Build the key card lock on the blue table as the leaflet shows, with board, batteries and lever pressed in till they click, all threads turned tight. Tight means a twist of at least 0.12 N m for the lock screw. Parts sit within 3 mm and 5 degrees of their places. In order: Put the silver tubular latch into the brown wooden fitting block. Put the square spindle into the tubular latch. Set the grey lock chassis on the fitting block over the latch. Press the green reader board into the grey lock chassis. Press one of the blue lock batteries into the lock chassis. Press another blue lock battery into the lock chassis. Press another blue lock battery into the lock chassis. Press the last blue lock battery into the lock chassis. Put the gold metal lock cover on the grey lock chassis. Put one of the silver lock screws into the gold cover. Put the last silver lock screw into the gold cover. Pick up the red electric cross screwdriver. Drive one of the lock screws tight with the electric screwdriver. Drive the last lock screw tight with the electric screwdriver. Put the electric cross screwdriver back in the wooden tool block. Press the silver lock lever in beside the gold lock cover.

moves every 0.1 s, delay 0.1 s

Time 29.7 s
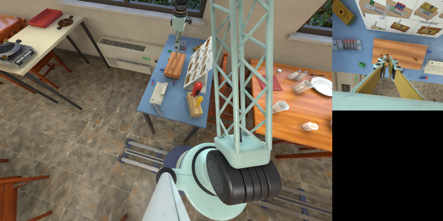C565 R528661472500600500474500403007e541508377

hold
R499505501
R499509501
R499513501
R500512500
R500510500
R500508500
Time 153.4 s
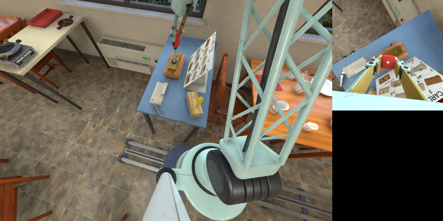C565 R525624458487598514580502560041e548477350

R513498547
R511502541
R507508528
R504511514
R501508505
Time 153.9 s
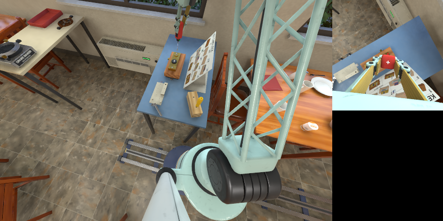C565 R530625477487598515580501560041e550487360

R500505502
hold
hold
hold
hold
hold
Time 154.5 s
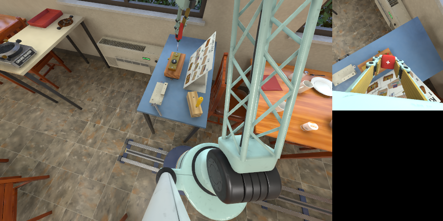C565 R530628479487598517580500560041e550488361

R501504500
R501508500
R500511500
R500508500
R500506500
R500505500
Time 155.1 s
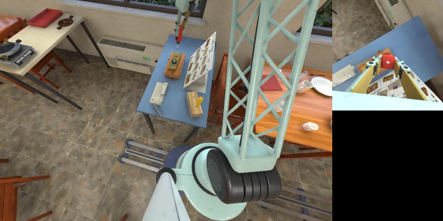C565 R531632479487598517580500560041e550489363

R500504500
R500506500
R500508500
R500509500
R500510500
